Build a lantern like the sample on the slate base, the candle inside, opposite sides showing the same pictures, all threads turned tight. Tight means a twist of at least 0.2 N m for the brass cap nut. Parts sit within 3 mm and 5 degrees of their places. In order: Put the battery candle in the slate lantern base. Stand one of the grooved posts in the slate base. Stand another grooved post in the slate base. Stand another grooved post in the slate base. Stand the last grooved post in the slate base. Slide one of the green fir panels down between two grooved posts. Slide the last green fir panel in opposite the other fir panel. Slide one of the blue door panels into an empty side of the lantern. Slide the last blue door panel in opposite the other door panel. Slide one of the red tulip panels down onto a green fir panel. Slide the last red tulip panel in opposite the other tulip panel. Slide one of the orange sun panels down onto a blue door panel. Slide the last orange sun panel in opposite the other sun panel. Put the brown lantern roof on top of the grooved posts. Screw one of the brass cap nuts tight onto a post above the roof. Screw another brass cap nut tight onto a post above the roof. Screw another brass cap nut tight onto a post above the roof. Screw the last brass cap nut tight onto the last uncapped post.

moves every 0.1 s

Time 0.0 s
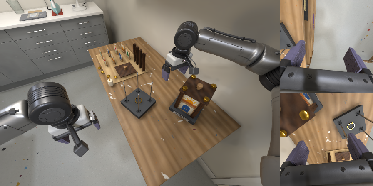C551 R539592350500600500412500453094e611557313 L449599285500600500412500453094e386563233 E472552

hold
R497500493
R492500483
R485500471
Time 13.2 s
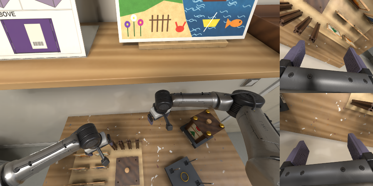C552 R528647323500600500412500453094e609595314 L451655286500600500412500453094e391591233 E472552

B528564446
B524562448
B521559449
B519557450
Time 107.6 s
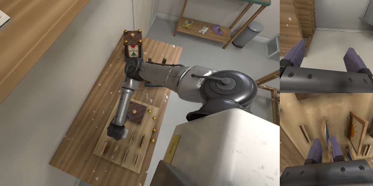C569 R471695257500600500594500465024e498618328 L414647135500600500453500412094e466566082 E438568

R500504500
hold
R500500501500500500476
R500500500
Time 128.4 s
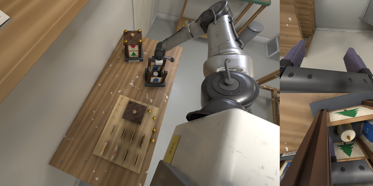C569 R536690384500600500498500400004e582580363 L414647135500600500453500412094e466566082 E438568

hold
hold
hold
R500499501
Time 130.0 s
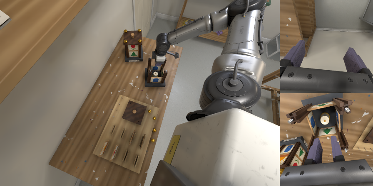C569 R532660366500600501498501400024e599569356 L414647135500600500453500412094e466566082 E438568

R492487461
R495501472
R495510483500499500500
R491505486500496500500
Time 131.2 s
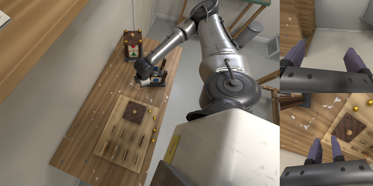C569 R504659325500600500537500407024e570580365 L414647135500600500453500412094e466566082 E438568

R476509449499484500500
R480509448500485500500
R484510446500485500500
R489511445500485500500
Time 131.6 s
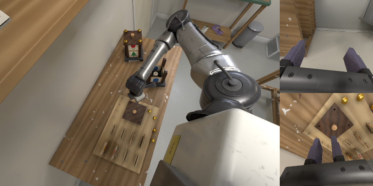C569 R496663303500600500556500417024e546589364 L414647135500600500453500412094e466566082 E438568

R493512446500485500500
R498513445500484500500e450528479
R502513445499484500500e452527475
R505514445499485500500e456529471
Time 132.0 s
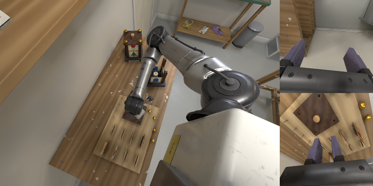C569 R495669280500600500573500432024e526601356 L414647135500600500453500412094e466566082 E438568

R509515446500485500500e459532466
R512516447500485500500
R515516448500485500500
R517518450500484500500
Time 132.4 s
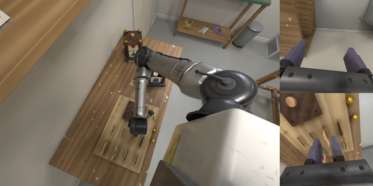C569 R501676258500600501586500450024e510615341 L414647135500600500453500412094e466566082 E438568

R518520453500485500500
R516521463500488500500
R512519475499490500500
R506512488
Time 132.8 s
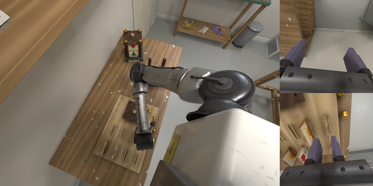C569 R506683245500600500593500464024e504625326 L414647135500600500453500412094e466566082 E438568

hold
R500500500500500500500
hold
R500503500
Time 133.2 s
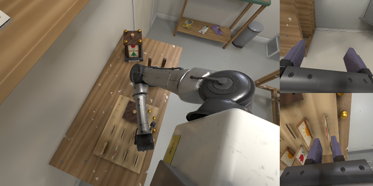C569 R506684244500600500594500465024e504626325 L414647135500600500453500412094e466566082 E438568

R500515500
R500528500e504506496
R500530500e504507496
R500523500
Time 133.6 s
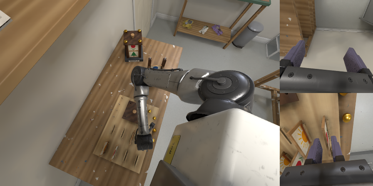C569 R506694244500600500594500465024e505629324 L414647135500600500453500412094e466566082 E438568

R500512500
hold
hold
R500500500500500500476
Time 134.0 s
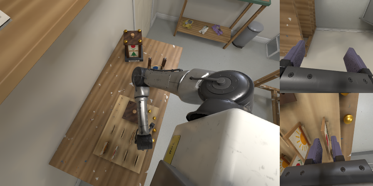C569 R506696244500600500594500465024e506630323 L414647135500600500453500412094e466566082 E438568

hold
hold
hold
hold
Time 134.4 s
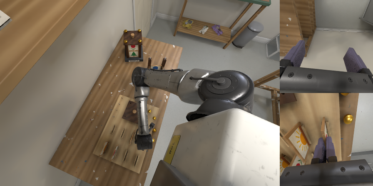C569 R506696244500600500594500465005e506630323 L414647135500600500453500412094e466566082 E438568

hold
hold
hold
R500487500
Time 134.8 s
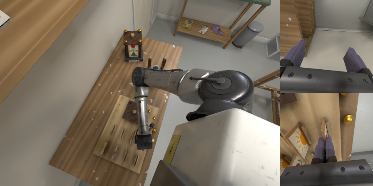C569 R506696244500600500594500465004e506630323 L414647135500600500453500412094e466566082 E438568

R499473502
R494465510500499500500
R489463519500498500500
R484463530500497500500
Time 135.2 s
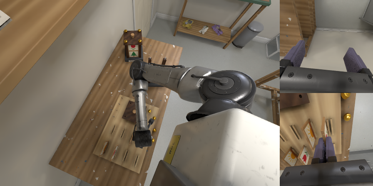C569 R503681249500600500594500467004e504623328 L414647135500600500453500412094e466566082 E438568

R480465538500496500500
R479468543
R480470545501497500500e510452538
R482472546500497500500
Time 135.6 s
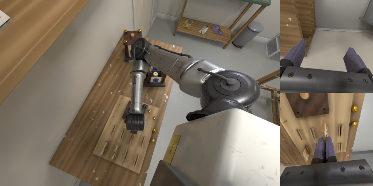C569 R496670265500600500596500471004e506605344 L414647135500600500453500412094e466566082 E438568

R482473548500496500500
R485474550500497499500
R487475550500497500500
R491476551500497500500
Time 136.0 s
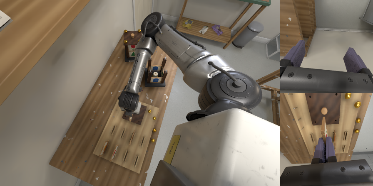C569 R489657288500600500597500476004e518587358 L414647135500600500453500412094e466566082 E438568

R494477552501497500500
R498478553501497500500
R502479553500497500500
R507480553500497500500
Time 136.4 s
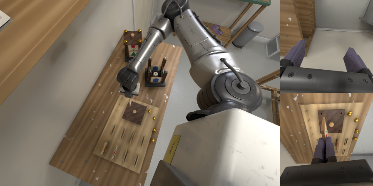C569 R489648310500600500598500480004e538575366 L414647135500600500453500412094e466566082 E438568

R512481553500497500500
R517483552501496500500e555483503
R522485551501496500500e557488499
R526487549500497500500
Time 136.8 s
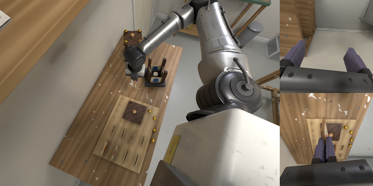C569 R495642328500600500599501485004e562568367 L414647135500600500453500412094e466566082 E438568

R531490547500497499500
R535492545500497500500
R539494543501497500500
R542497539501497500500
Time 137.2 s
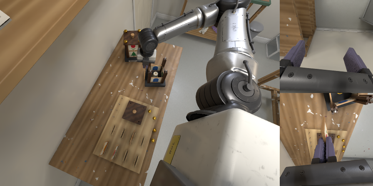C569 R512638349500600500599500489004e587569362 L414647135500600500453500412094e466566082 E438568

R544500536501496499500
R546502534500496499500
R548504532500497500500e545508472
R549507529500497500500
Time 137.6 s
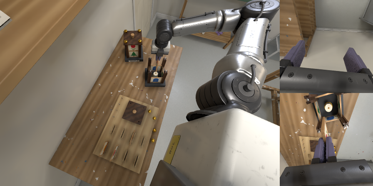C569 R529638362500600500600500494004e607571351 L414647135500600500453500412094e466566082 E438568

R548509526500497500500
R542509521501497500500
R531508515501498500500
R517505508
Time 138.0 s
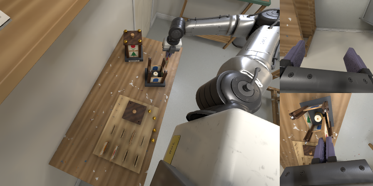C569 R547643371500600500600500498004e619572342 L414647135500600500453500412094e466566082 E438568

hold
hold
hold
hold
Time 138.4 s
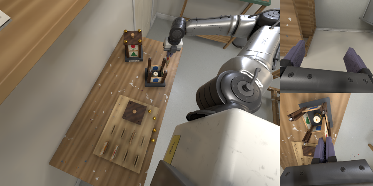C569 R548643371500600500600500498004e620572341 L414647135500600500453500412094e466566082 E438568

R500507499503500500500
R500514498505500500500
R500516498505500500500e499501501
R500513498503500500500e497502502
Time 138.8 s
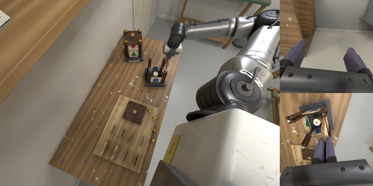C569 R548648371500600506600500498004e619572341 L414647135500600500453500412094e466566082 E438568

R499510499e498501502
R499507499501500500500e498501502
R500504499
R500502497500500500500
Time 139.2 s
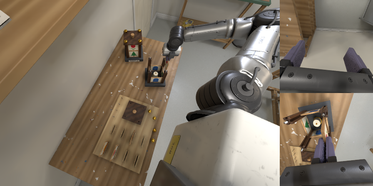C569 R548650370500600507600500498004e619572342 L414647135500600500453500412094e466566082 E438568

R500502499497500500500
R500503502495500500500
R500503504494500500500
R500502503496500500500
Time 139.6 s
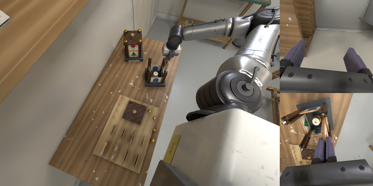C569 R548651371500600501600500498004e618572343 L414647135500600500453500412094e466566082 E438568

R500501502
hold
hold
hold
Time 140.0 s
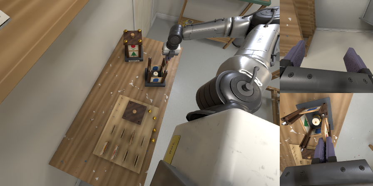C569 R548651371500600500600500498004e617572343 L414647135500600500453500412094e466566082 E438568

R500516500
R500532500
R500539500
R500536500e477494518
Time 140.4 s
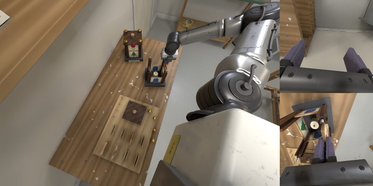C569 R547662371500600500600500498004e612572348 L414647135500600500453500412094e466566082 E438568

R501527500
R500518500
R500508500
hold
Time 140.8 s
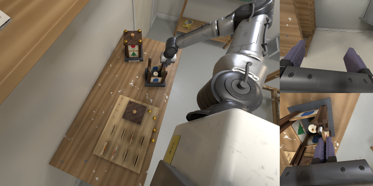C569 R548671371500600500600500498004e606571352 L414647135500600500453500412094e466566082 E438568

R500500500
hold
R500500500500500500514
hold
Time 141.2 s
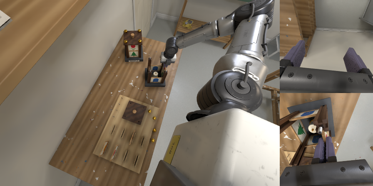C569 R548671371500600500600500498004e606571352 L414647135500600500453500412094e466566082 E438568

hold
hold
hold
hold
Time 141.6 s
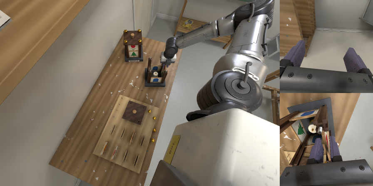C569 R548671371500600500600500498018e606571352 L414647135500600500453500412094e466566082 E438568

hold
hold
R497486497500501500506
R492472492
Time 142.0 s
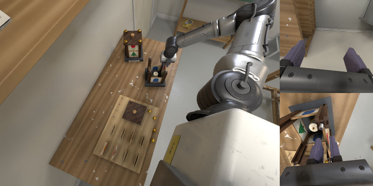C569 R547669371500600500600500497018e607571351 L414647135500600500453500412094e466566082 E438568

R483465483500502500500
R473468473500503500500
R465475465500503500500
R462483461500503500500
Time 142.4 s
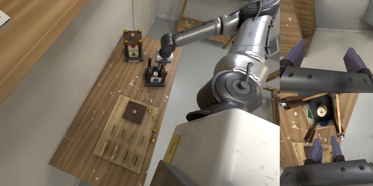C569 R537656361500600501600500494024e608570351 L414647135500600500453500412094e466566082 E438568

R462490458499503500500
R462493456499503500500
R462497455500503500500
R463500455500503500500
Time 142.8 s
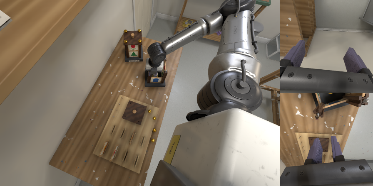C569 R521652343500600501599500489024e593571359 L414647135500600500453500412094e466566082 E438568

R464502454499503500500e442505520
R464503453499504500500
R465505454500504500500
R467507452500503500500
